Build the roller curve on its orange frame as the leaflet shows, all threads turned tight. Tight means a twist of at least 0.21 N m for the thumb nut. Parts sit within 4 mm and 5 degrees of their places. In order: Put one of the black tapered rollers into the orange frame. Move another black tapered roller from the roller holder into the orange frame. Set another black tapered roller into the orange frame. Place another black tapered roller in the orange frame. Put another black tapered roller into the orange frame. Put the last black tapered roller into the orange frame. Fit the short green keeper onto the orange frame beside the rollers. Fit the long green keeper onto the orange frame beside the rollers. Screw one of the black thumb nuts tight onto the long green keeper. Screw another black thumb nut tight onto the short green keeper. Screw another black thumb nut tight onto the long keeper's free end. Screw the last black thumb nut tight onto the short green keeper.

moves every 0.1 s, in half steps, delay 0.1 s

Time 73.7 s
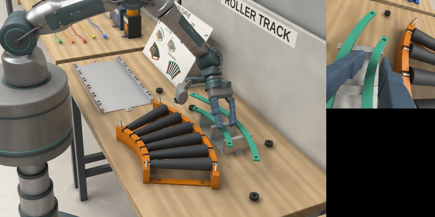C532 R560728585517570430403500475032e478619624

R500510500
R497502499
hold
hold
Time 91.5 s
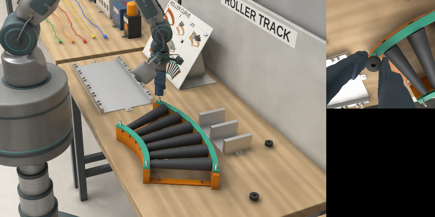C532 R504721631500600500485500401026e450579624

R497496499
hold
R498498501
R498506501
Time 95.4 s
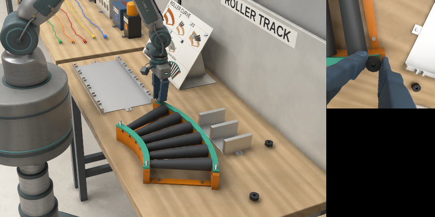C532 R503729638500600500465500594026e454583629

R511498498499618498500
R510498494499618498500
R509498492499618498500
R509498487499618498500
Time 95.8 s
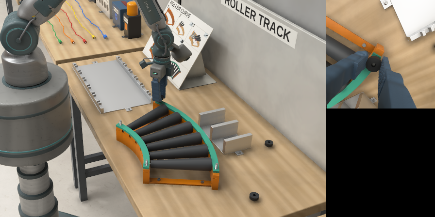C532 R506729638500600500548500588026e455584629

R506498487499618498500
R504498483497618499500
R501498483498616501500
R498498482498616501500
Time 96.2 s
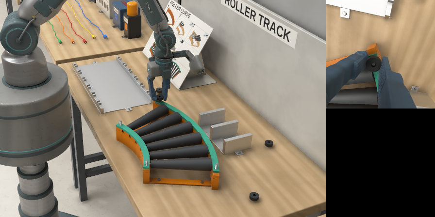C532 R508729636500600501598500522026e456585627

R496498482498616501500
R491498482498618501500
R489498483498616501500
R489498486498606501500
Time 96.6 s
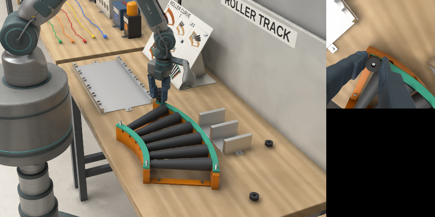C532 R508729633501600501581500442026e456585626

R488498489498588501514
R490496492498554501500
hold
hold
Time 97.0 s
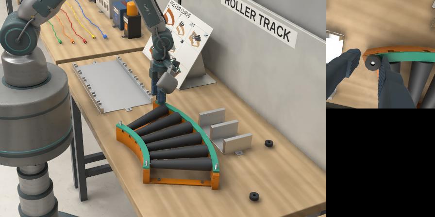C532 R506729631501600501541500409040e456584625

hold
R498498501
hold
hold
R502496496500482500500
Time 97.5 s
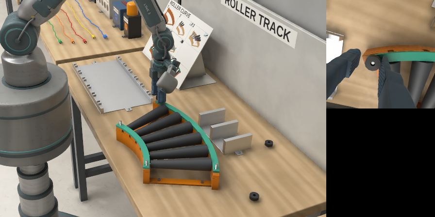C532 R506729631500600500541500409040e456584625

R507496496500458500500
R508496502500424500500
R509496511500396500500
R506496517500382500500
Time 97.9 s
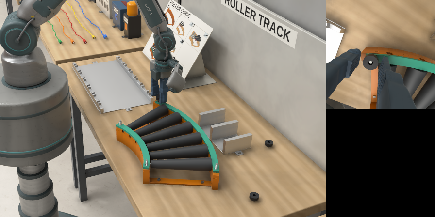C532 R508729631500600500566500425040e456585625

R503498519500380500500
R498498520502380499500
R495498518502380499500
R492496517502380499500
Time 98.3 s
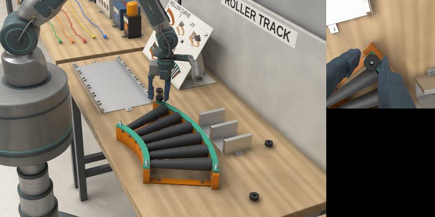C532 R509729635500600500600500501040e457586627

R487496517502380499500
R485498514502380499500
R480498510500382500500
R480498506500382500500
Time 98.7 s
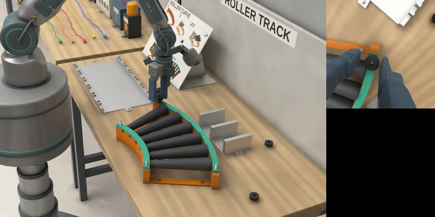C532 R507729638500600500563500578040e456585629

R478496502500380500500
R477496498501380502500
R481496496501380502500
R482498490501380502500
